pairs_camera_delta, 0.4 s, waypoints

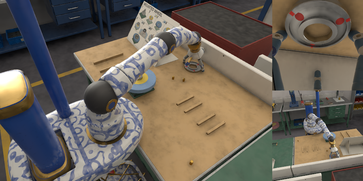R 391 -190 1232, 34 35 88, -37 -80 46, 138, tips 0 -77 147, 66 39 147, -67 39 147. Base. Camera 759, 0 -72 -70

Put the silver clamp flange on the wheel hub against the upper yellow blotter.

position x=-1 y=+2 z=+1 rotation rx=+0.2 ry=+0.1 rz=-0.1 grip=-28 thumb thumb_x=+0 thumb_y=+13 thumb_z=+0 index index_x=-13 index_y=-9 index_z=+0 middle middle_x=+13 middle_y=-8 middle_z=+0 | base forward=+0 left=+0 turn_left=+0.0
